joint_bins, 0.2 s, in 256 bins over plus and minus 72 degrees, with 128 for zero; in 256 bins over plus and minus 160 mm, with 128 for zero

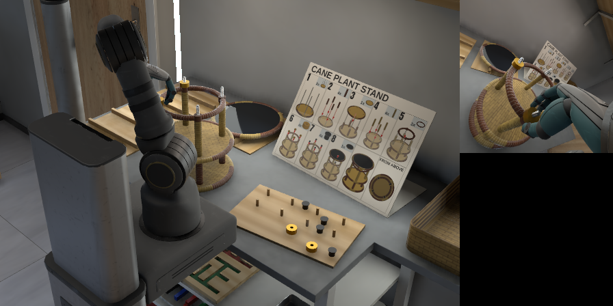R joints 63 -18 123 105 -22 74 108, 294 293 244, 0 0 -100, 77 -63 0, 29, tips 12 17 104, 18 59 106, 3 58 105. Torso joints 584. Base. Camera -671 -830 1005, 63 56 -53, 67 -74 1

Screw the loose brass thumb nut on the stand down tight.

120 155 127 145 99 113 115 113 129 130 128 128 128 128 129 129 128 128 128 128 128
